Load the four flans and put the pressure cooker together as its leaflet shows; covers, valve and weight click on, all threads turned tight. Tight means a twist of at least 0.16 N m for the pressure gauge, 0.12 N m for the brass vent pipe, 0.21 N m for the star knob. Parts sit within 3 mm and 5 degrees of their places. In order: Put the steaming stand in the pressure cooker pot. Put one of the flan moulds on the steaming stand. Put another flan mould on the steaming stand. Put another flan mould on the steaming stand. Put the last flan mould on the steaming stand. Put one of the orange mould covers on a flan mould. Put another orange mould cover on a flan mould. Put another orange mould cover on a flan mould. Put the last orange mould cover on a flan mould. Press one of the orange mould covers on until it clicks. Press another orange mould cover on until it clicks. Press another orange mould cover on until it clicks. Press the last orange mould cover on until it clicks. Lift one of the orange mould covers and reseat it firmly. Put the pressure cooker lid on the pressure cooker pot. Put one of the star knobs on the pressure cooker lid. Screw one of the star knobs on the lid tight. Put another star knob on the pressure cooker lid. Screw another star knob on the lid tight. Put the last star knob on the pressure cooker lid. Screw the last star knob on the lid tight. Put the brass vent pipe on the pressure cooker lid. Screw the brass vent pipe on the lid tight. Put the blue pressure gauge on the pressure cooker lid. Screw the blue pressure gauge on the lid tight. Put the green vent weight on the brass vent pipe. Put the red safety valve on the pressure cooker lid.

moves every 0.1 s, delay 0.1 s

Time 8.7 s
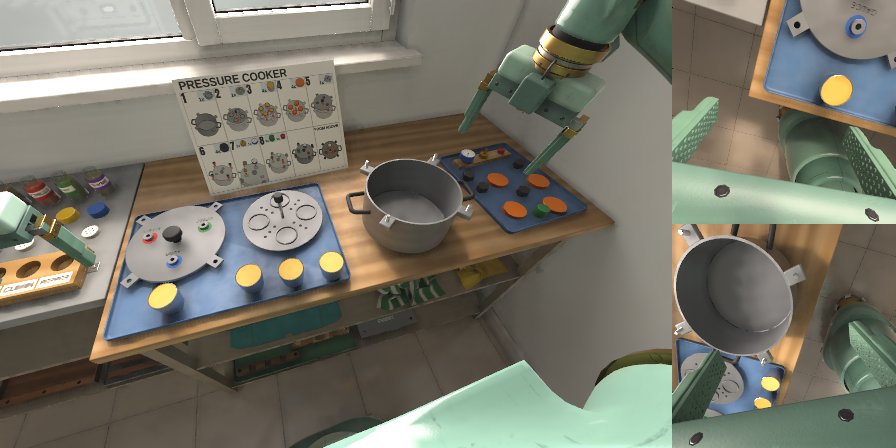C549 R565564344492599509564512425110e620542298 L393587298500600500594500534110e369526229 E481550

R502513501496513498500e501494500
R502511500496511498500e500495500
R502510499497510498500e500496500
R502510499497510498500e500496500
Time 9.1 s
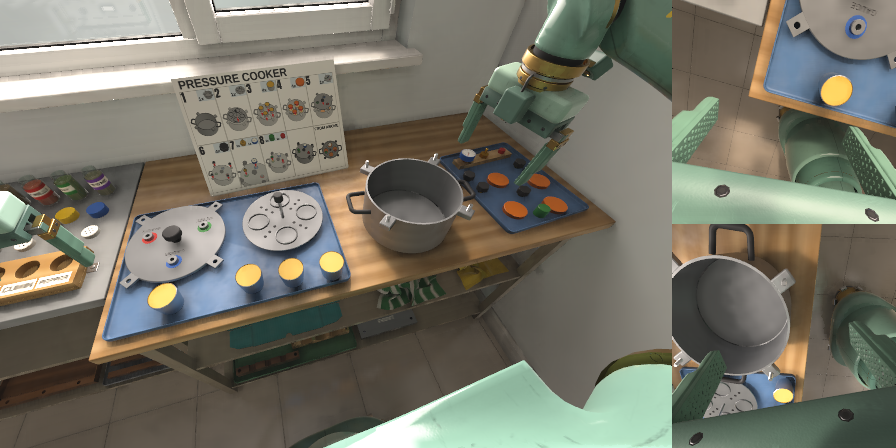C549 R566569344497600504549506413110e620540299 L393587298500600500594500534110e369526229 E481550

R503509500497509499500e501497499
R502508500498507499500e501497499
R502506499499506499500e501498499
R502504499499505499500e501499499
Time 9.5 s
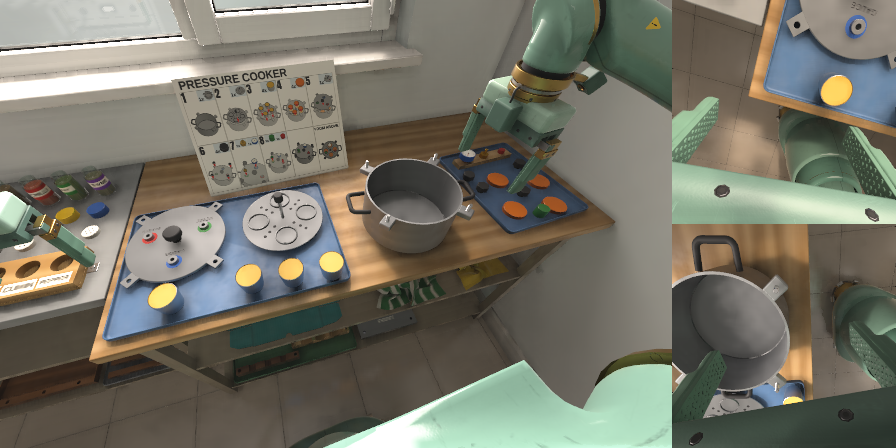C549 R567573344499600501538501408110e620538298 L393587298500600500594500534110e369525229 E481550

R502503499499504499500e500499500
R501502500
R500501500500501500500
R500500499
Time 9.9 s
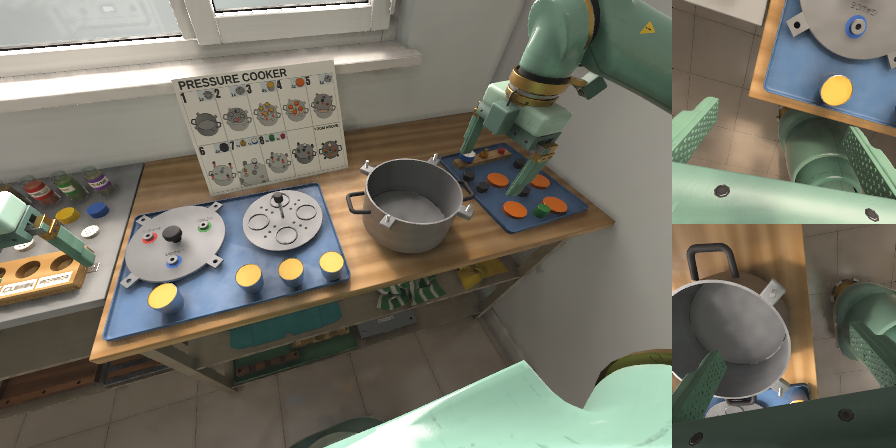C549 R567574344500600500534500406110e620538298 L393587298500600500594500534110e369525229 E481550

hold
hold
hold
B501496496
B504486484
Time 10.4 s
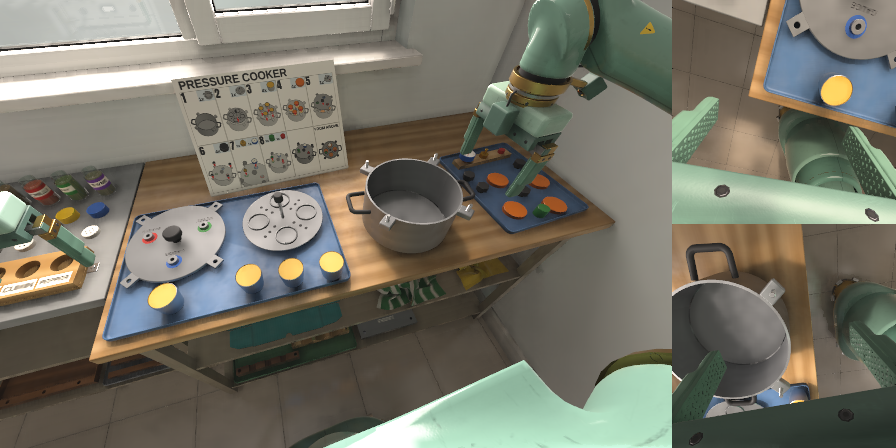C549 R567574344500600500533500406110e620538298 L393587298500600500594500534110e369525229 E481550

B507472469
B510460455
B512450444
B513444438
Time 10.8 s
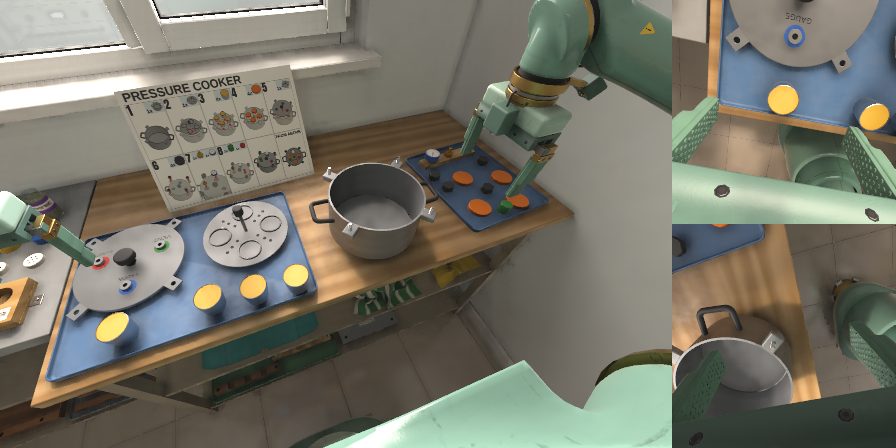C549 R567574344500600500533500406110e616538299 L393587298501600500594499534110e366526225 E481550

B513441436
B512443438
B512448443
B510458453
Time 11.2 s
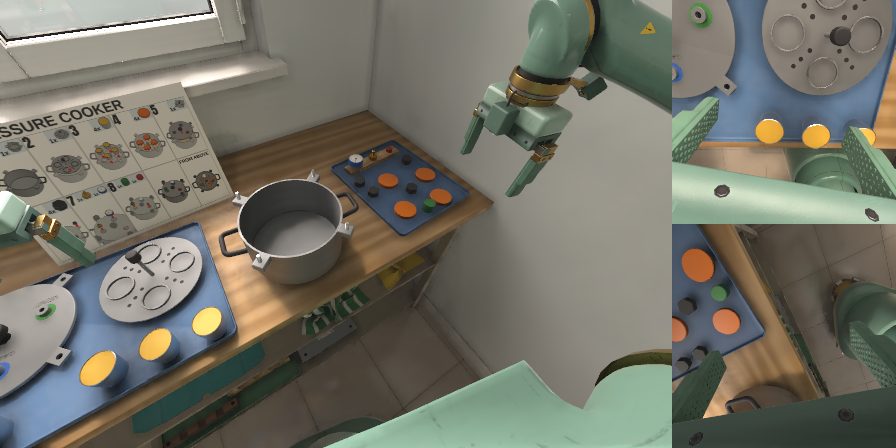C549 R567575344500600500533500406110e615538298 L393587298500600500594500534110e366525224 E481550

B507470466
B504484482
hold
hold
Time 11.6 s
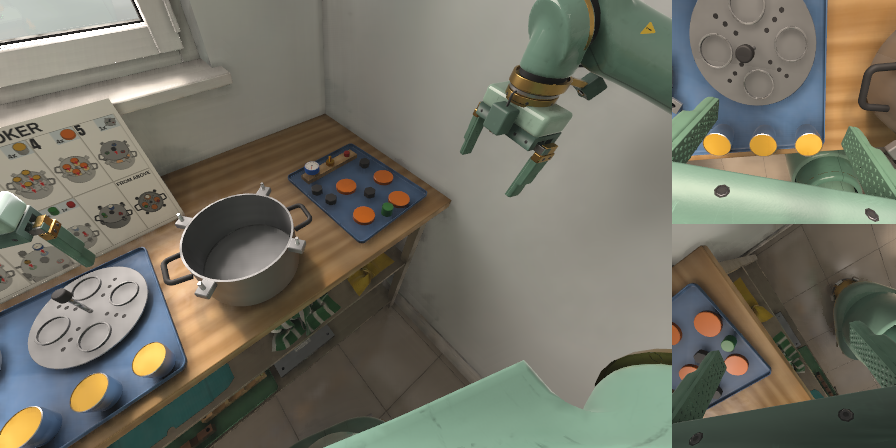C549 R567575344500600500533500406110e619538298 L393586298500600500594500534110e368525229 E481550

hold
hold
L501499500
hold
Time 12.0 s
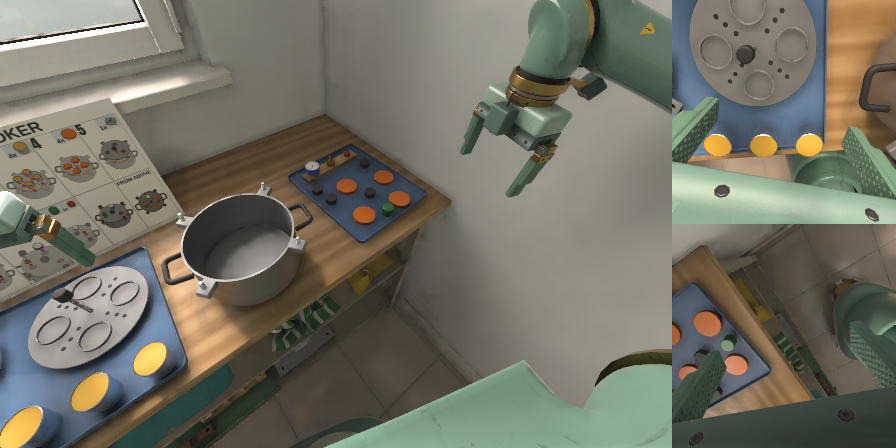C549 R567575344500600500533500406110e620538298 L393587298500600500594500534110e369525229 E481550

hold
hold
hold
E503500
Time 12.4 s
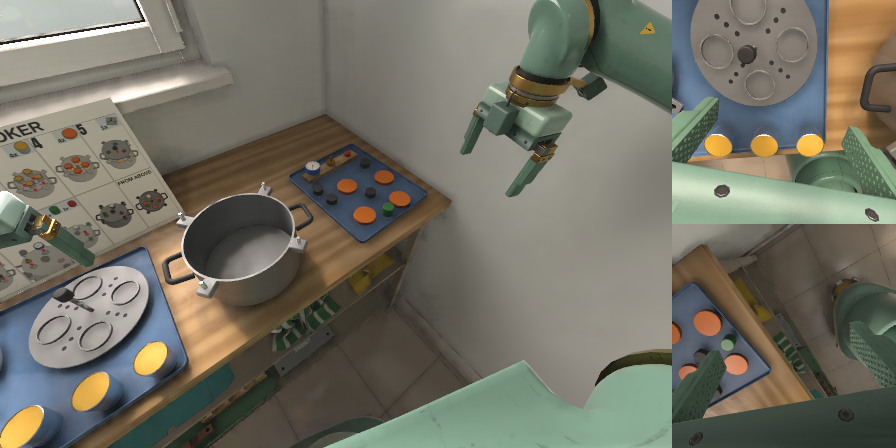C549 R567574344500600500533500406110e620538298 L393587298500600500594500534110e369525229 E481550

E521503
E550507
E579510
E593512
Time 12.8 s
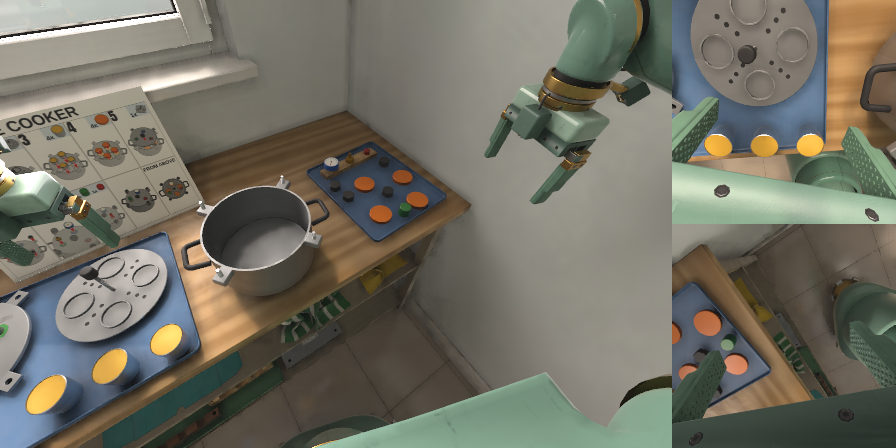C550 R580574336500600500522500402110e627538284 L401586311500600500597500523110e369525245 E488551

E585511
E558508
hold
hold
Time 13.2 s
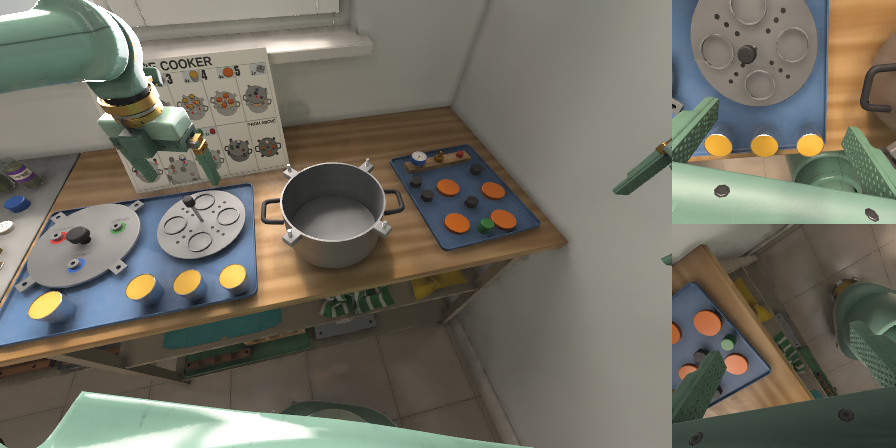C553 R610573305500600500489500401110e637537240 L432586340500600500599500489110e381524288 E507554

hold
hold
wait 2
L489505507500501500460
L478512515500501500460
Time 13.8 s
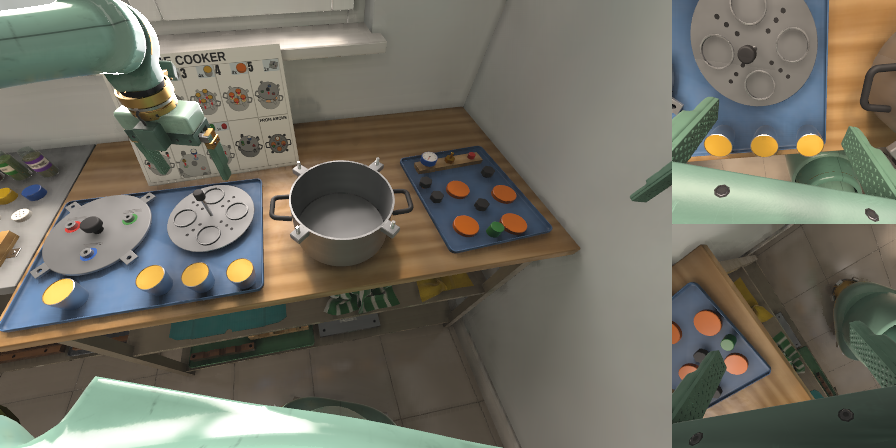C553 R611573302500600500486500401110e637537237 L435586341500600500599500487110e382524291 E508554

L472523520500501500461
L472529520
L481530514501501500500
L492524506501502500500
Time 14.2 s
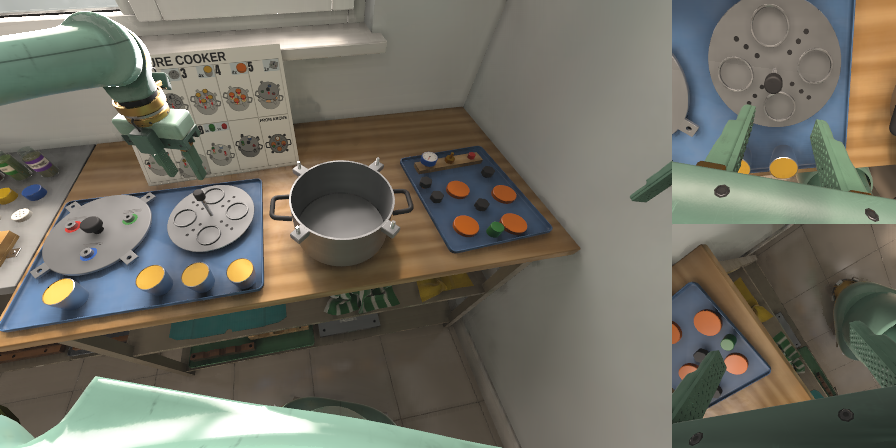C553 R611573302500600500486500401110e637537237 L424595349500600499599500485050e381529291 E508554

L498514502
hold
hold
L500499499
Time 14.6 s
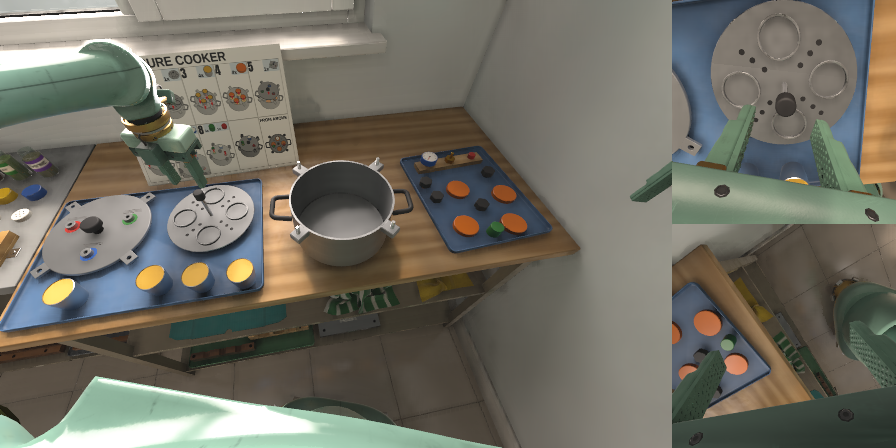C553 R611573302500600500486500401110e637537237 L422602350500600500599500484050e381532291 E508554

hold
hold
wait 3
L501512499
L502525499
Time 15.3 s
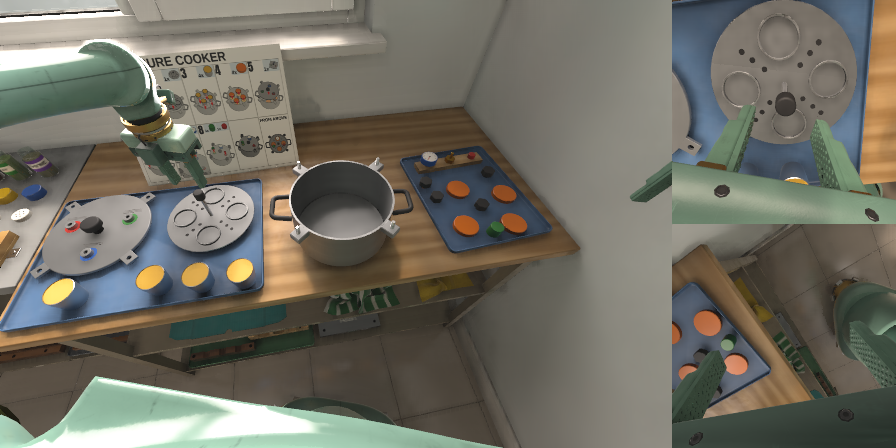C553 R611573302500600500486500401110e637537237 L422601350500600500599500484050e381532291 E508554

L501529500
L500523500
L500513500
L500504500
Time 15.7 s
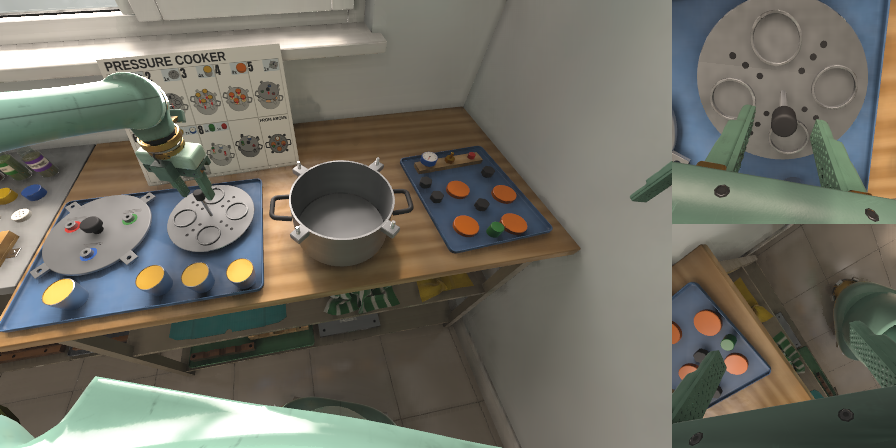C553 R611573302500600500486500401110e637537237 L422612350500600500599500483050e383537292 E508554

hold
hold
L500499499500500500460
L500499499500500500460
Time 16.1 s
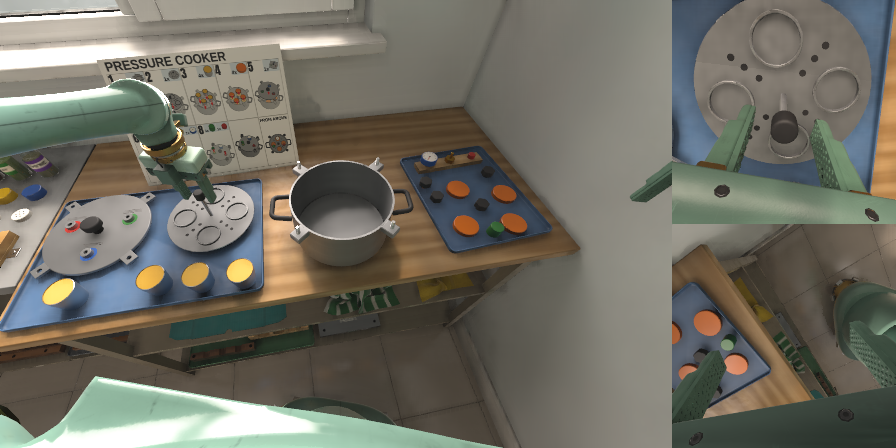C553 R611573302500600500486500401110e637537237 L422613350500600500599500483050e383537292 E508554

L500499499500500500460
L500500500500500500479
L500497500
L500483500
L501467499
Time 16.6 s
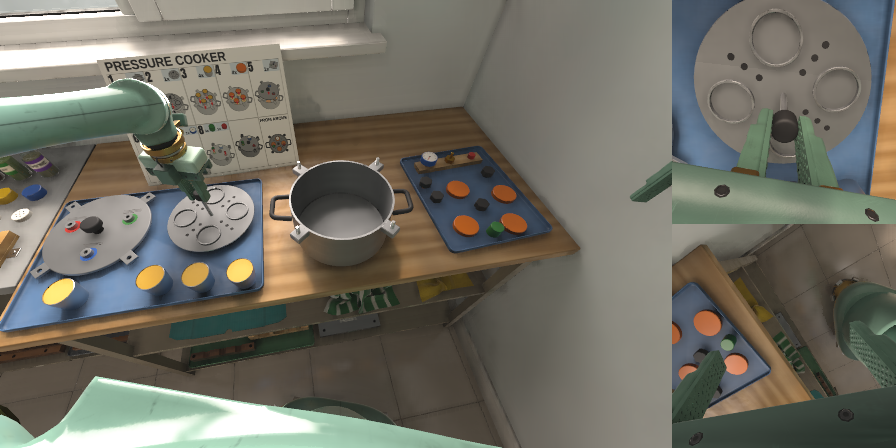C553 R611573302500600500486500401110e637537237 L422613350500600500599500483021e383537292 E508554

L508454498
L516448497500501500500e504477503
L528450497500502500500e510474508
L538457496500502500500
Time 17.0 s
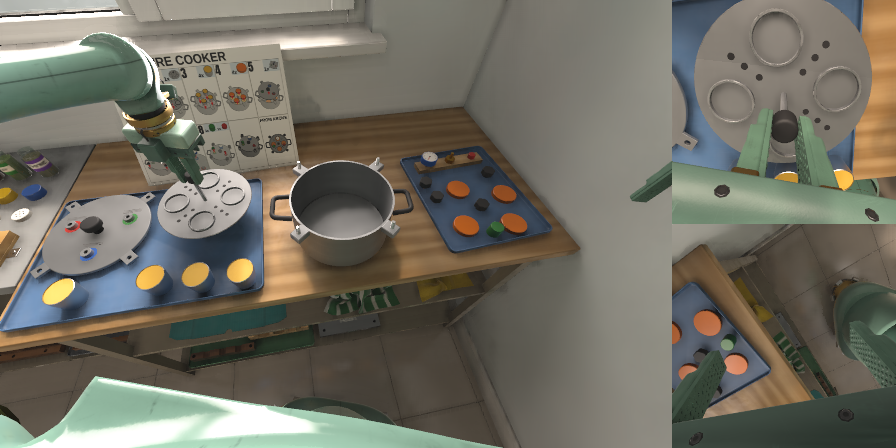C553 R611573302500600500486500401110e637537237 L426596350500600500599500483021e382530292 E508554

L545463496500502500500
L548468495500502500500
L551472495500502500500
L552476495
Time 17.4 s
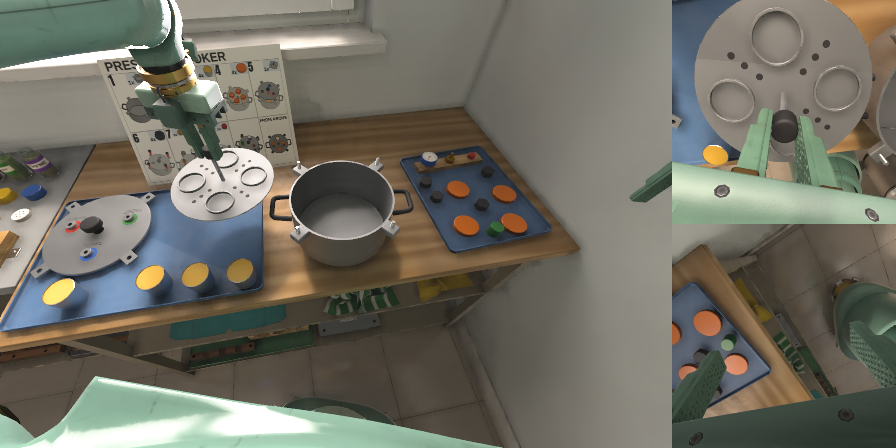C553 R611573302500600500486500401110e637537237 L444580348500600500598500481021e391521298 E508554

L553479495500502500500
L553481495
L554483495501502499500
L554485495501502499500
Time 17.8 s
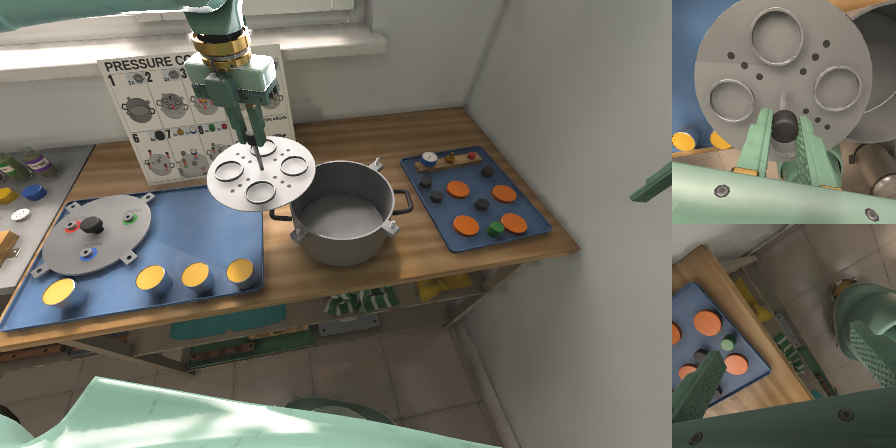C553 R611573302500600500486500401110e637537237 L467571347499600499598501478021e406513306 E508554

L554490495500502500500
L555497495500502500500
L551511496
L542524497501501499500
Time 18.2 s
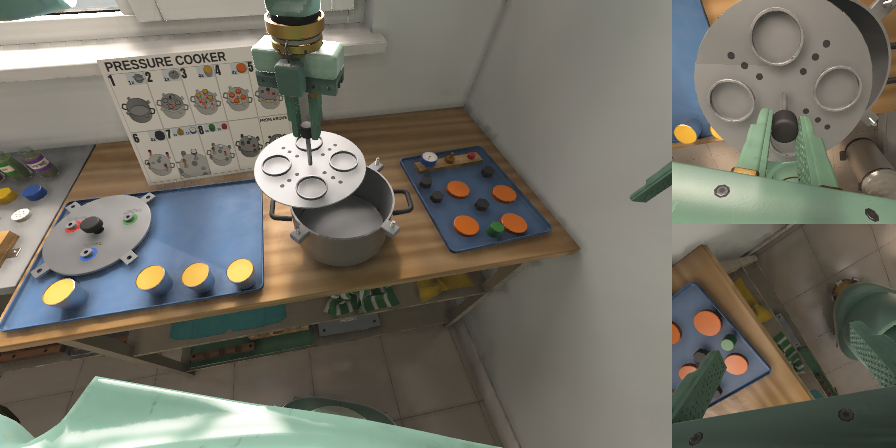C553 R611573302500600500486500401110e637537237 L491568345499600500597501476021e426509312 E508554

L525530498500502499500
L509527499
L501515499
hold
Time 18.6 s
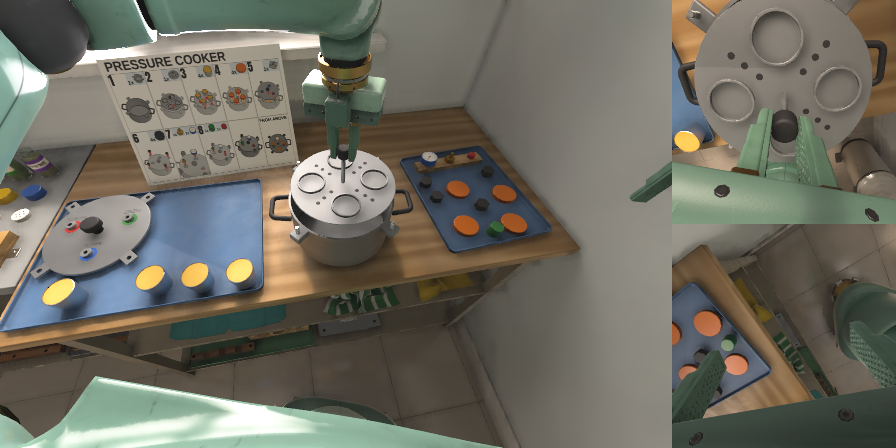C553 R611573302500600500486500401110e637537237 L503579344500600500596500474021e436516315 E508554

hold
L499499500
hold
L498499500
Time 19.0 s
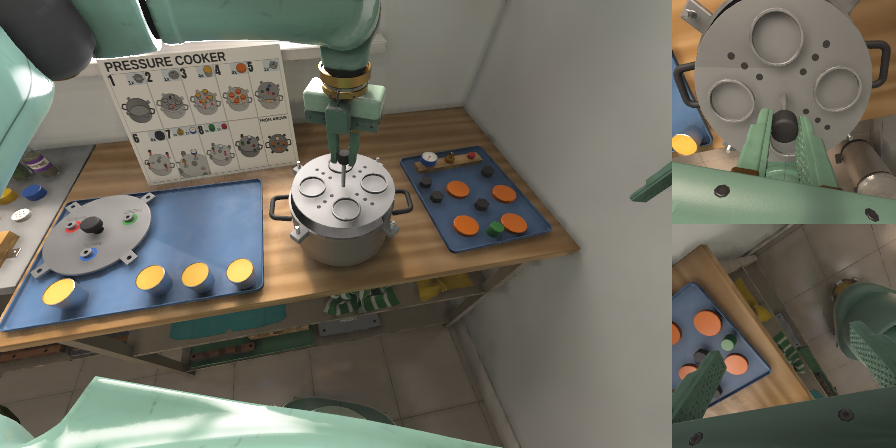C553 R611573302500600500486500401110e637537237 L503581344500600500596500474021e436517315 E508554

L498499500
hold
hold
hold
L499503501
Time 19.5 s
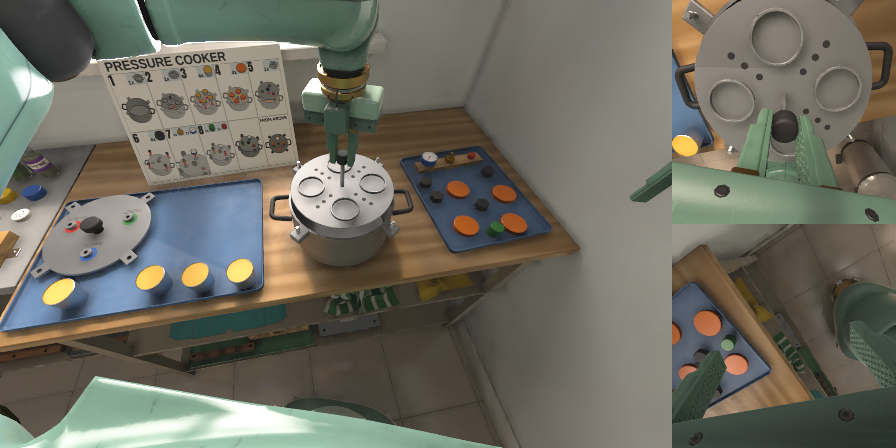C553 R611573302500600500486500401110e637537237 L503581344500600500596500474021e436517315 E508554

L499508502
L499513501
L500517500
L500519500
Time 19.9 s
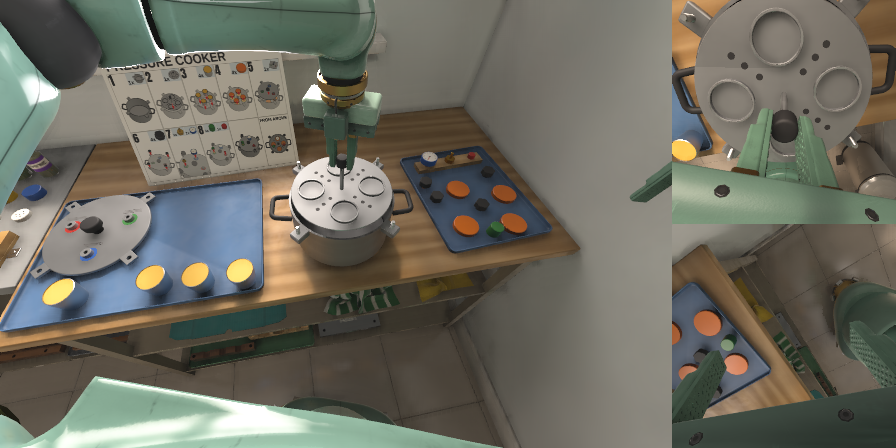C553 R611573302500600500486500401110e637537237 L502585345500600500596500474021e436519316 E508554

L500520499
L500518499
L499515499
L499508500
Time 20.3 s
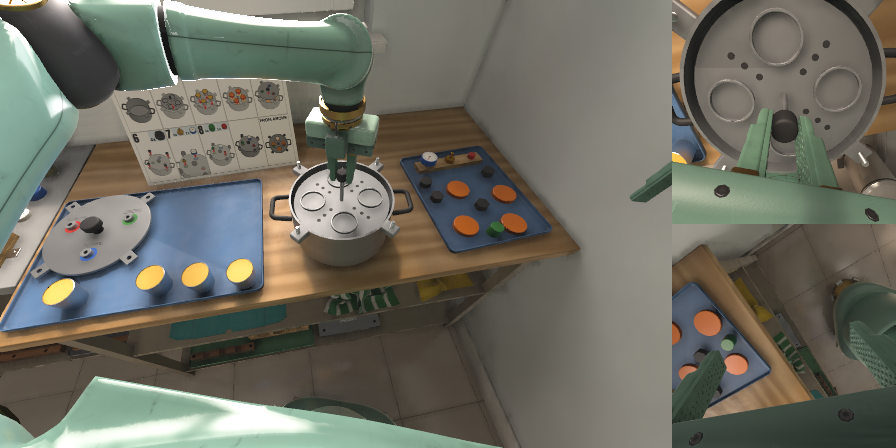C553 R611573302500600500486500401110e637537237 L502594345500600500596500474021e436524317 E508554

hold
hold
L500498499
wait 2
L500498499
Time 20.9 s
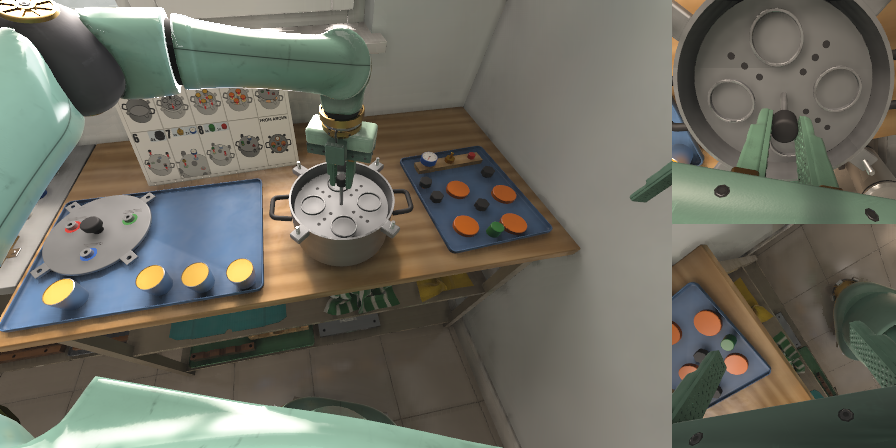C553 R611573302500600500486500401110e637537237 L502596345500600500596500474021e436526317 E508554

L501498499
hold
L500498499
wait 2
L499506499
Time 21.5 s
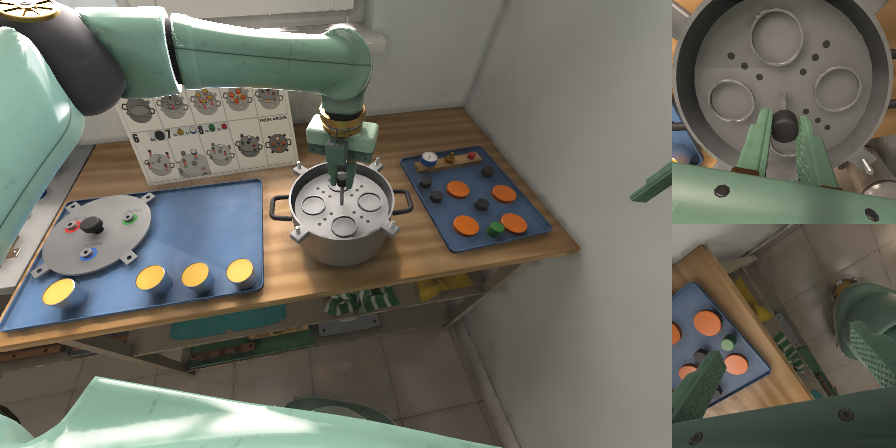C553 R611573302500600500486500401110e637537237 L503596345500600500596500474021e437526317 E508554

L498515499
L498520500
L499521500
L500520499
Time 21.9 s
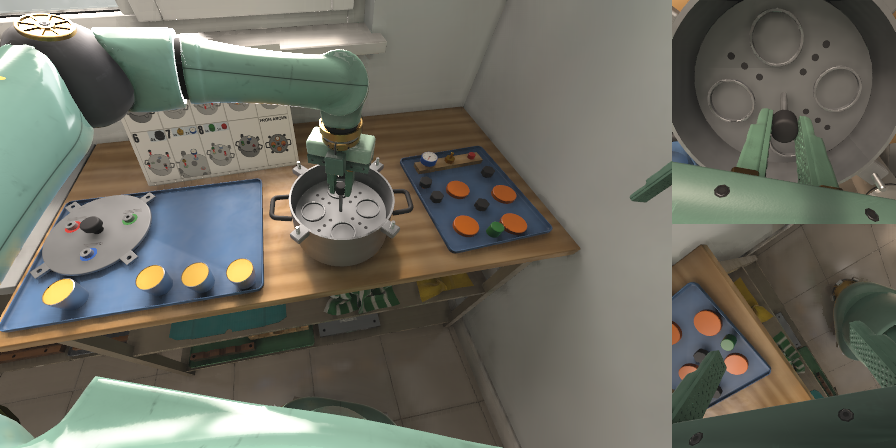C553 R611573302500600500486500401110e637537237 L502603345500600500596500473021e436529317 E508554

L500520499
L500518499
L500514499
L500506500
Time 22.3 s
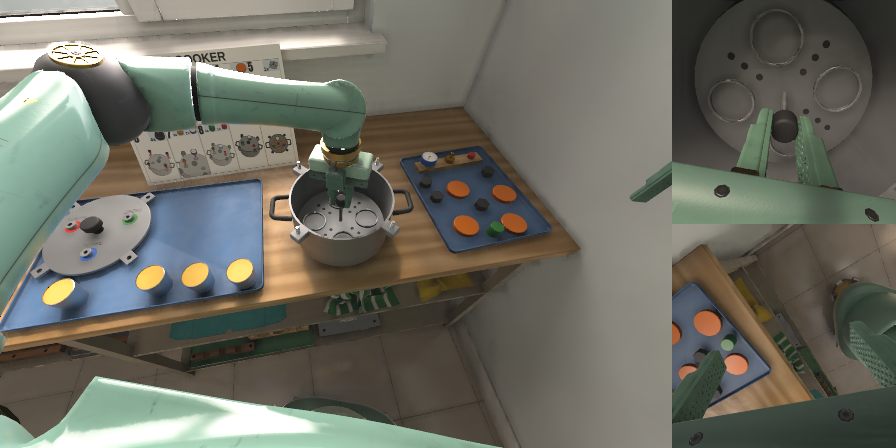C553 R611573302500600500486500401110e637537237 L502612345500600500596500473021e437535318 E508554

hold
L500499499
hold
L500500499500500500540
L500500499500500500540
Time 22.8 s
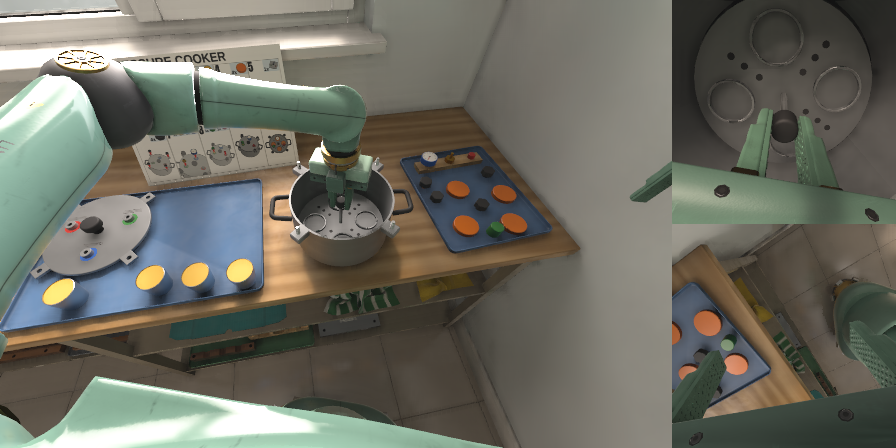C553 R611573302500600500486500401110e637537237 L502613345500600500596500473021e438536318 E508554

L500500499500500500540
hold
hold
hold
L499497500
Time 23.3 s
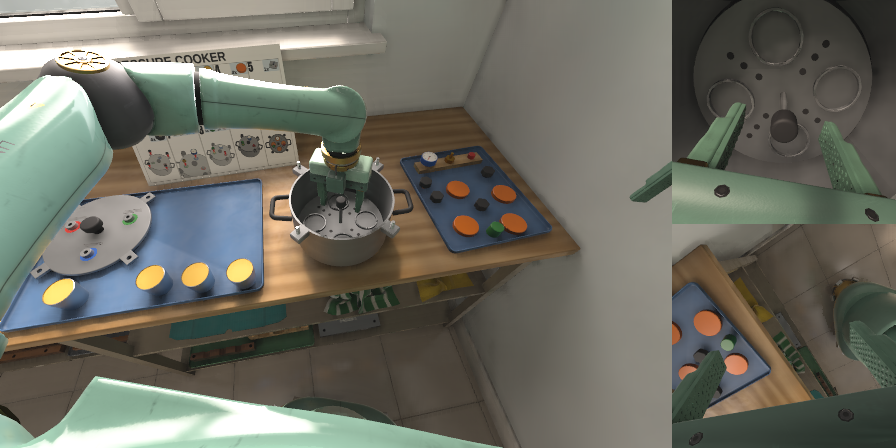C553 R611573302500600500486500401110e637537237 L502613345500600500596500473066e438537318 E508554

L499484500
L498470498500501500500
L487464492501505500500
L474465486500508500500
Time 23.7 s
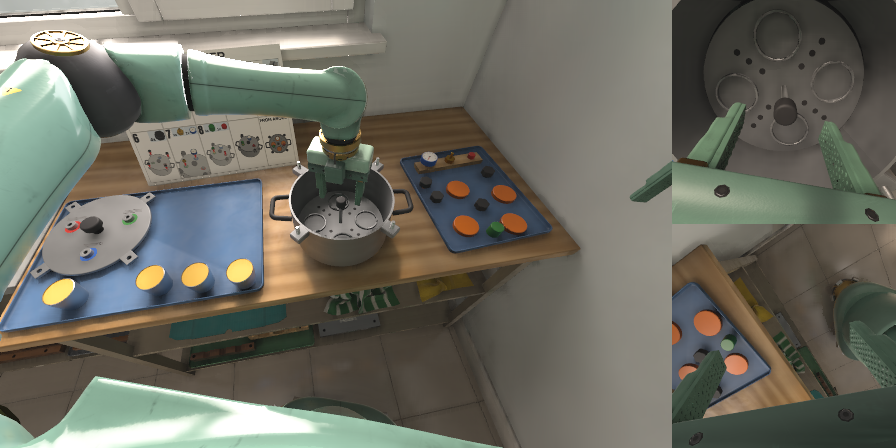C553 R611573302500600500486500401110e637537237 L501605344500600500596500472066e436533318 E508554

L460475479500510500500
L451487475500510501500
L447496472500511501500
L446501471499511501500
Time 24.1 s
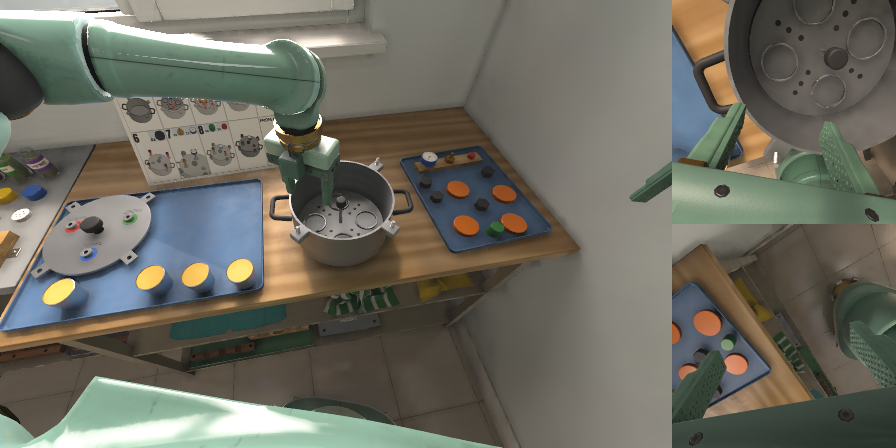C553 R611573302500600500486500401110e637537237 L484596335500600501591500458066e418525314 E508554

L447504472499511501500
L447505472499511501500
L446507471499511501500
L447509472499510501500
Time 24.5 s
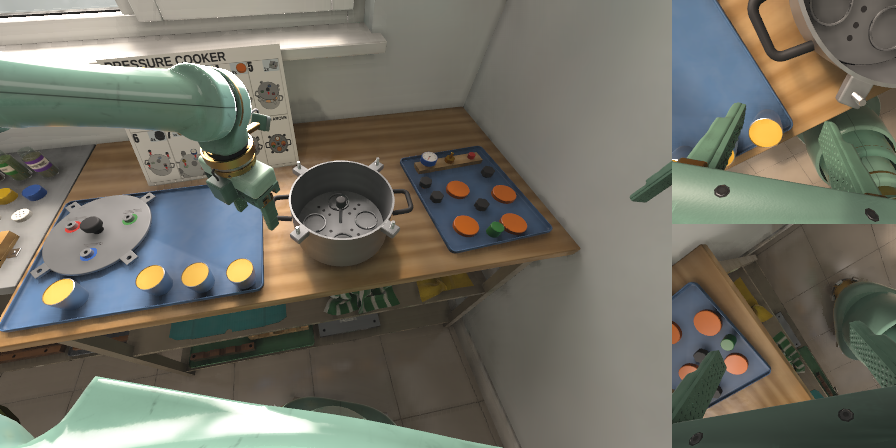C553 R611573302500600500486500401110e637537237 L461597323501600501583500444066e395527303 E508554

L447512472500510501500
L449516473500511501500
L453523475499511501500
L459528478499510501500
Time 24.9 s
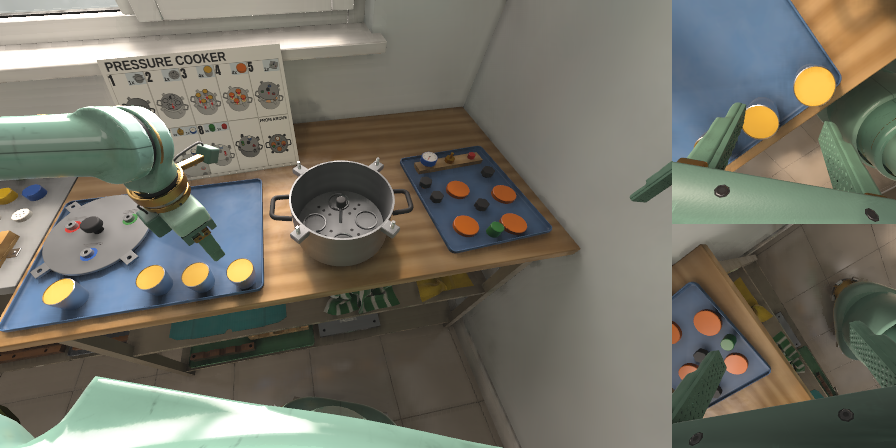C553 R611573302500600500486500401110e637537237 L439603312501600501573500431066e376533284 E508554

L474528486500507501500
L488525494500505501500
L496514498
L499504499500501500500
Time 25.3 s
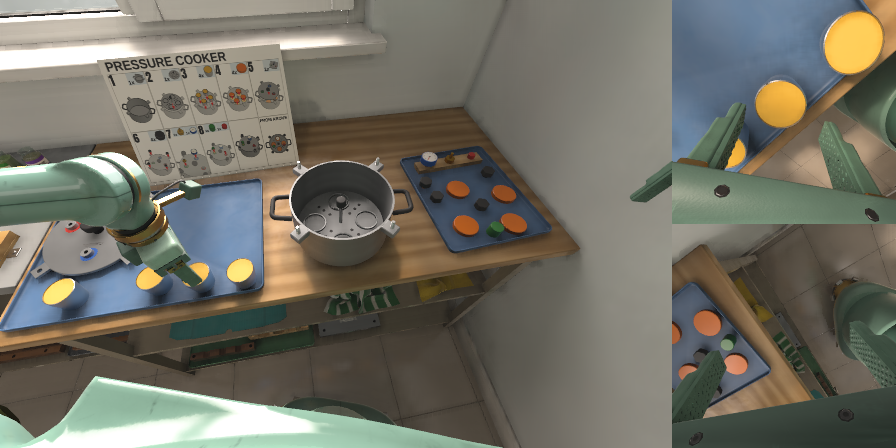C553 R611573302500600500486500401110e637537237 L430614306500600500565500424066e369538272 E508554

hold
hold
L500513502
L500526504
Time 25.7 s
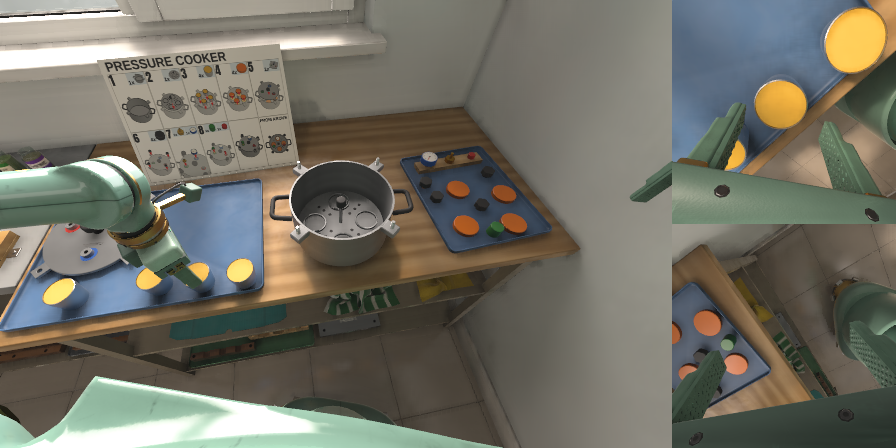C553 R611573302500600500486500401110e637537237 L429615307500600500565500424066e369538272 E508554

L500528503
L499522501
L500513500e503502505
L500504499e501499502
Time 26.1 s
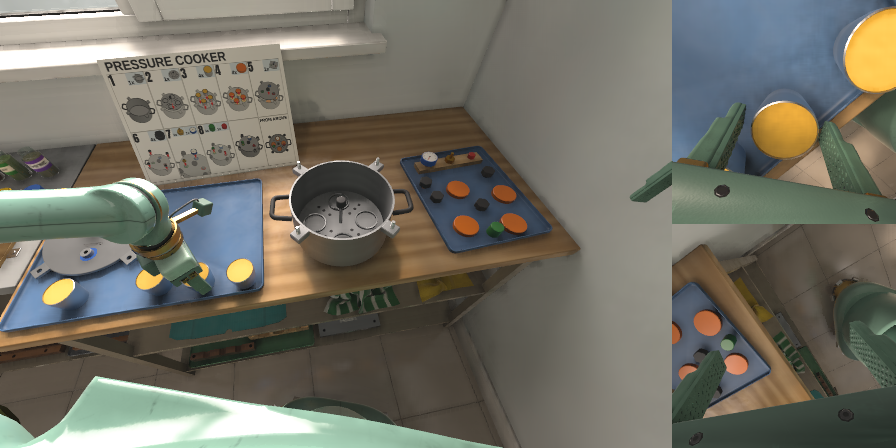C553 R611573302500600500486500401110e637537237 L429626307500600500565500424066e371541275 E508554

Le500499500
hold
L500499500500500500479
hold
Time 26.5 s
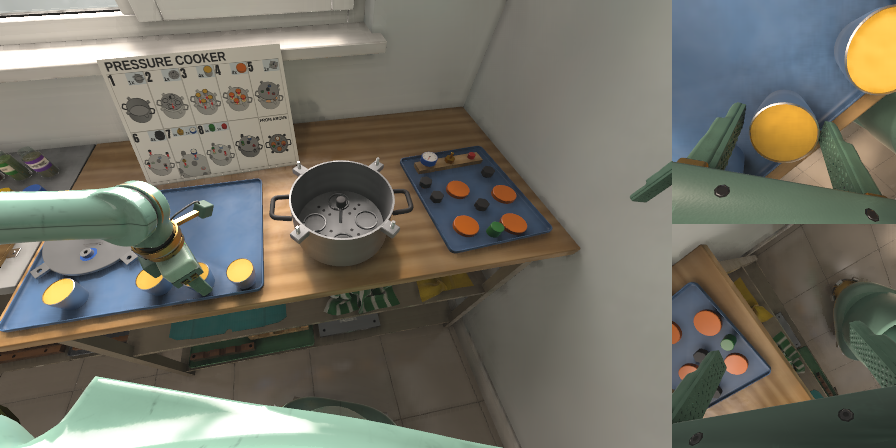C553 R611573302500600500486500401110e637537237 L429626307500600500565500424066e371541276 E508554

hold
hold
L500497500
L500484499
L501468499500500500490
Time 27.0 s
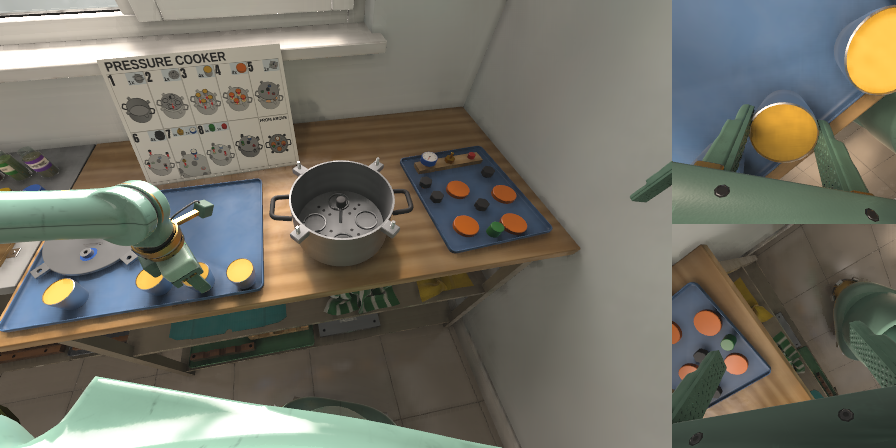C553 R611573302500600500486500401110e637537237 L429626307500600500565500424052e371541276 E508554

L505456501500503500500
L511451504500506500500
L522454509500507501500
L534461513499508501500e521481536
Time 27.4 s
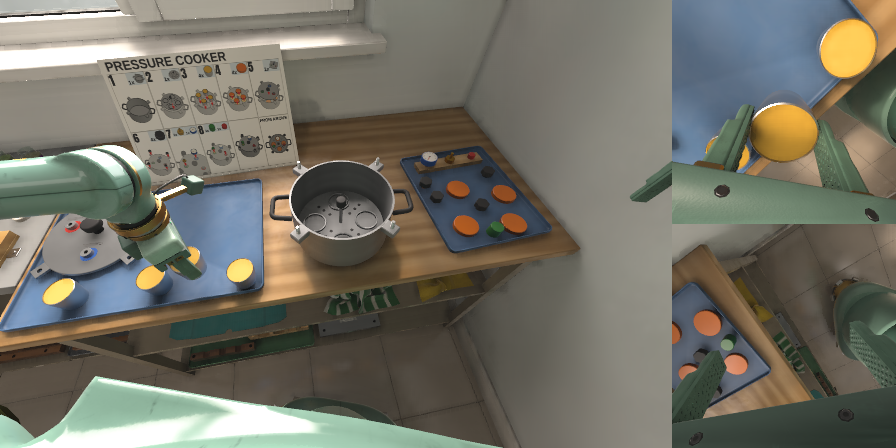C553 R611573302500600500486500401110e637537237 L432609308501600501562500422052e370536273 E508554

L542470517499509500500e529480543
L546476520500509500500
L549482521500508500500
L550486521500508499500
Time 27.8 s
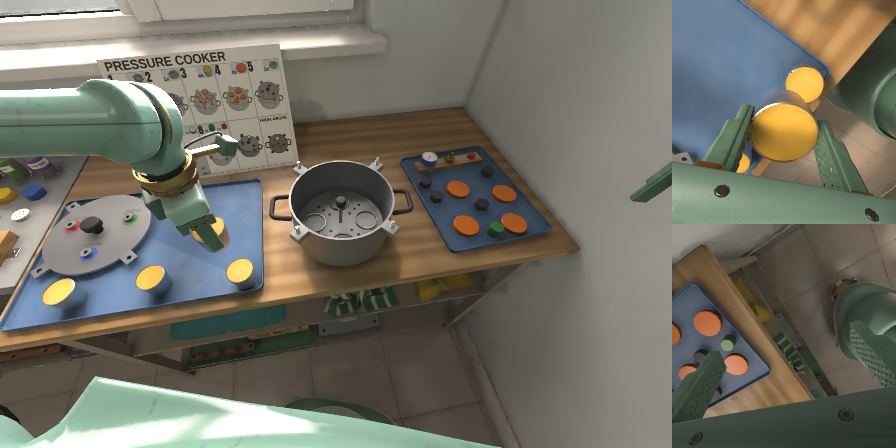C553 R611573302500600500486500401110e637537237 L448595316499600500552500414052e381528291 E508554

L550489521501508499500
L551491521501508499500
L551492521501508499500
L551492522501509499500
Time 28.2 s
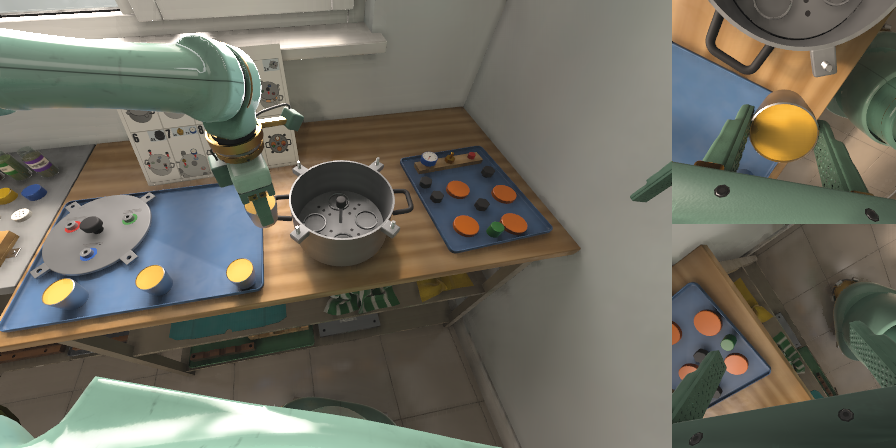C553 R611573302500600500486500401110e637537237 L470590325499600500541500409052e401524306 E508554

L551494522500509500500
L550497522501508500500
L551502522501508499500
L550509522501508499500
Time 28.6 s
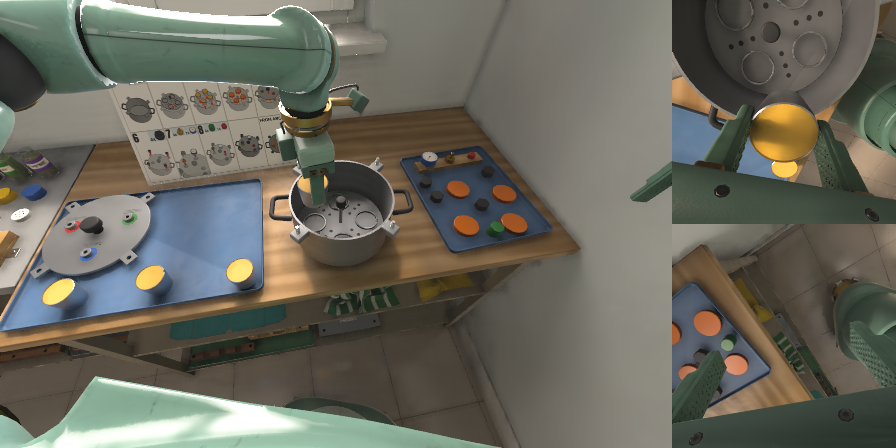C553 R611573302500600500486500401110e637537237 L492588335499600499529500404052e423523315 E508554

L545520521501508499500
L540530519501508499500
L529540514501508499500
L518547509501508499500
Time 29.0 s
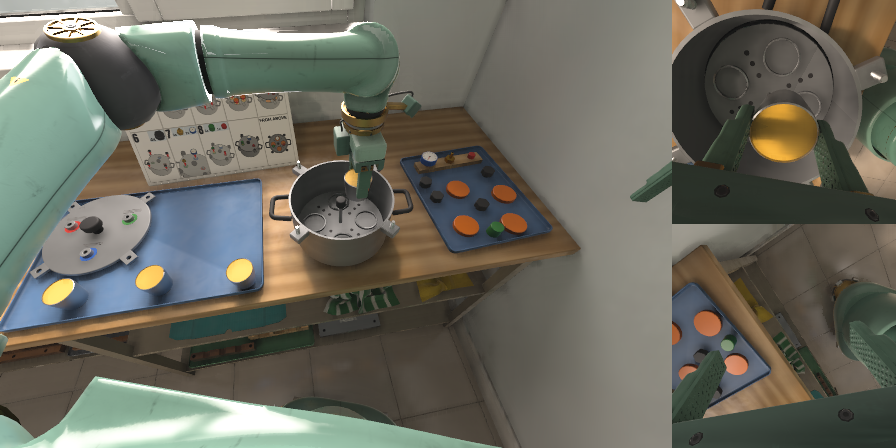C553 R611573302500600500486500401110e637537237 L512596344499600499517499401052e445532317 E508554

L509542505501506499500
L502532503502504500500
L499518501
hold
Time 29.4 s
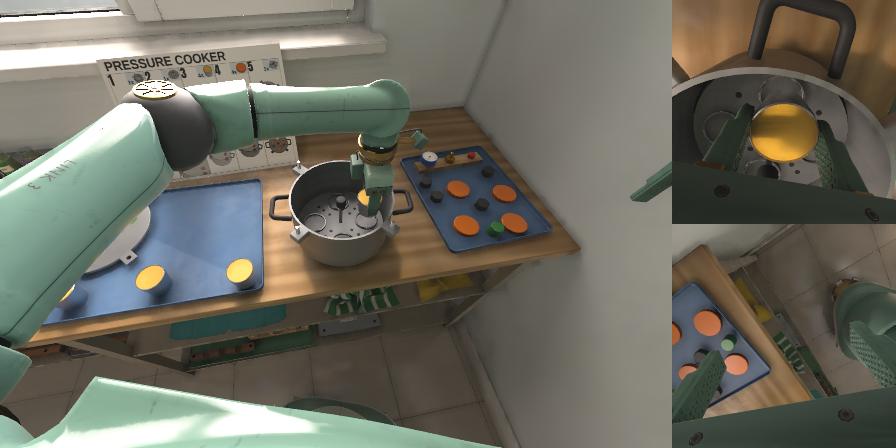C553 R611573302500600500486500401110e637537237 L518613346500600500508500400052e453544316 E508554

hold
hold
hold
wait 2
L499500501
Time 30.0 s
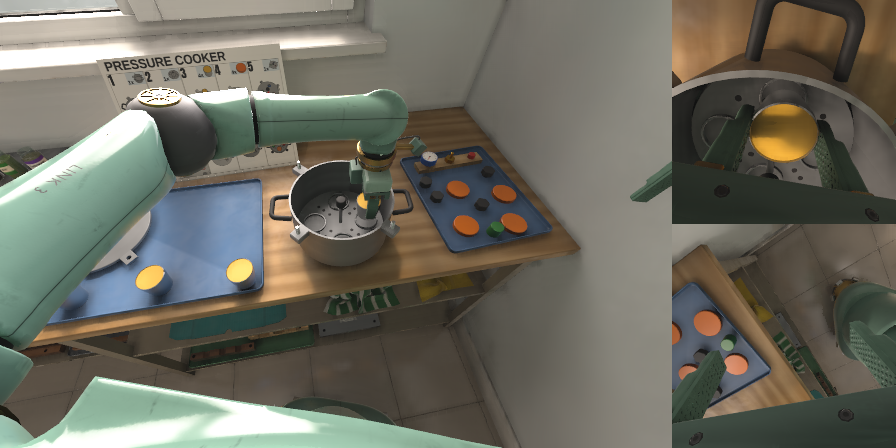C553 R611573302500600500486500401110e637537237 L518615346500600500508501400052e453545316 E508554

hold
hold
hold
L500506498
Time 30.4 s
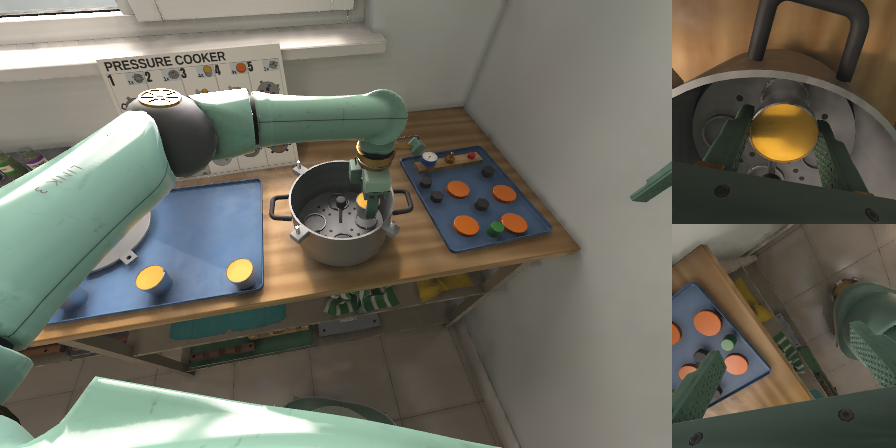C553 R611573302500600500486500401110e637537237 L518615347500600500508500400052e453545316 E508554

L501513498
L501513499
L500509500
L499508500
